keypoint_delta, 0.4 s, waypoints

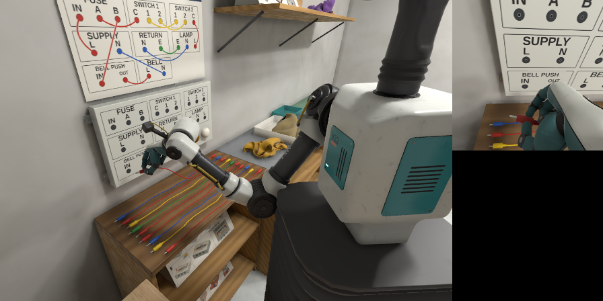R -274 417 633, -45 84 -29, -53 1 85, 1, tips 17 35 106, 19 56 108, 6 45 63, -10 41 57, -22 42 51. Base. Camera 1404, 0 47 88, 100 0 0

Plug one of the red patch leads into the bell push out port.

R523496517479505552498506549t500507497i501494497r500501499l500500500 B500500500
